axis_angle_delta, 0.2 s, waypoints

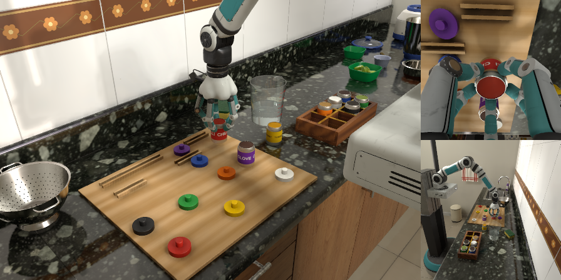R 660 -30 951, 1 0 -100, -80 -60 0, 42, tips 0 -29 147, 28 -9 147, 17 24 146, -17 23 147, -27 -9 147. Base. Camera -30 664 1463, 63 -60 -50, -70 -71 -3

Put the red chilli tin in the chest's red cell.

position: -3.1 -2.8 2.7; rotation: 0.38 0.17 -0.91 1.1; gripper: 2.7; thumb: 0.0 1.1 -0.5; index: -1.6 0.5 -0.7; middle: -0.9 -1.2 -0.7; ring: 1.0 -1.4 -0.8; little: 1.5 0.5 -0.7
base: 0.0 0.0 0.0
